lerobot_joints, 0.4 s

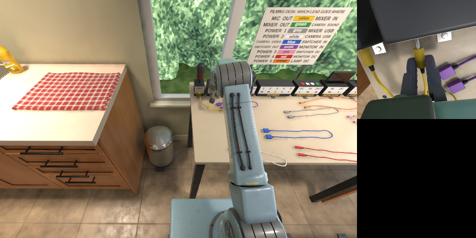R joints -5 56 -13 72 9 40 -24, 760 -17 849, 34 0 -94, -1 -100 -1, 12. Torso joints 484. Base. Head 0 49. Camera 17 185 1469, 66 0 -75, 0 -100 0
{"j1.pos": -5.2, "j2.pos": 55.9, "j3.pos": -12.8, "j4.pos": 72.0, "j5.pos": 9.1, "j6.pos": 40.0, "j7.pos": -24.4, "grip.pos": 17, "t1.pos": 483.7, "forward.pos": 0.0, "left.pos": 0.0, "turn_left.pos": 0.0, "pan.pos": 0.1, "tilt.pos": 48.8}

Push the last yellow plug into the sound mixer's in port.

{"j1.pos": -5.0, "j2.pos": 57.6, "j3.pos": -13.2, "j4.pos": 68.4, "j5.pos": 8.4, "j6.pos": 42.0, "j7.pos": -24.4, "grip.pos": 1, "t1.pos": 483.7, "forward.pos": 0.0, "left.pos": -0.1, "turn_left.pos": 0.0, "pan.pos": 0.0, "tilt.pos": 48.8}
